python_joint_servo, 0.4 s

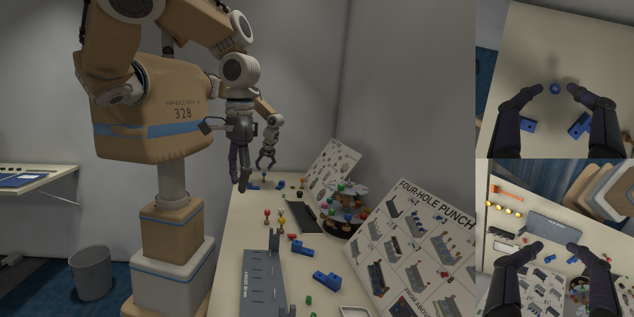R joints 125 35 -117 118 -72 22 45, 347 -253 1097, 0 0 -100, -57 82 0, 38, tips 0 -27 146, 0 27 147. L joints 84 72 -124 89 -67 -17 -40, 220 618 870, -20 35 -92, 86 50 1, 38, tips 0 28 146, 0 -27 146. Torso joints 598. Base. Camera 511 -755 1291, -30 92 -26, 95 32 1
right.servo_j([2.181, 0.616, -2.035, 2.064, -1.254, 0.381, 0.784])
right.gripper.move(0.038)
right.move_thumb(0.000, -0.027, 0.146)
right.move_index(0.000, 0.027, 0.147)
left.servo_j([1.460, 1.252, -2.164, 1.545, -1.174, -0.301, -0.695])
left.gripper.move(0.038)
left.move_thumb(0.000, 0.028, 0.146)
left.move_index(0.000, -0.027, 0.146)
torso.move(0.598)
base.move(0.000, 0.000, 0.000)

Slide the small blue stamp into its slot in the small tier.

right.servo_j([2.182, 0.616, -2.034, 2.066, -1.254, 0.383, 0.785])
left.servo_j([1.332, 1.173, -2.130, 1.449, -1.097, -0.289, -0.695])
left.move_index(0.000, -0.028, 0.146)
